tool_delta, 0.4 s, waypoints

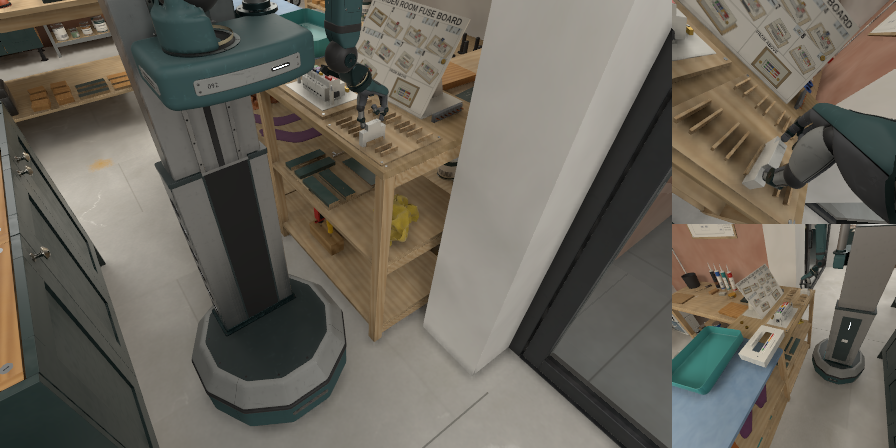R 85 551 1006, 0 100 0, 82 0 57, 31, tips 15 15 124, 15 79 125, 6 43 74. Base. Camera 1486, -2 68 73, 100 3 0

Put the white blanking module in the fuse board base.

R500500509500500499480t500506500i500491500m500500500 B499500500
